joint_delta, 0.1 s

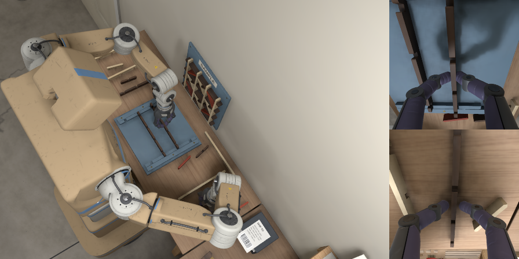R joints 91 52 -126 102 -61 1 -127, 293 -383 881, -17 1 -99, -8 -100 0, 15, tips 0 -16 146, 0 15 146. L joints 84 -6 -106 77 -66 1 -8, 342 -5 912, -6 -14 -99, 100 -3 -5, 2, tips 0 9 145, 0 -10 146. Torso joints 600. Base. Camera -25 -498 2444, 28 25 -93, 83 -55 10

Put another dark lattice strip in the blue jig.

R500500500500500500501499t500500500i500500500 L493497494491507496494498t500481490i500529484 B500500500
